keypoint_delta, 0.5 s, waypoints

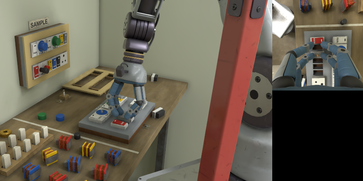R -13 424 803, -12 95 -29, -93 0 37, 17, tips 18 -17 146, 18 16 147, -18 15 145, -18 -16 145. Base. Camera 1265, 2 40 92, 100 -5 0

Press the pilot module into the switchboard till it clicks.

R500517498504500497495500500t500500501i500500500m500502502r500500503 B500500500
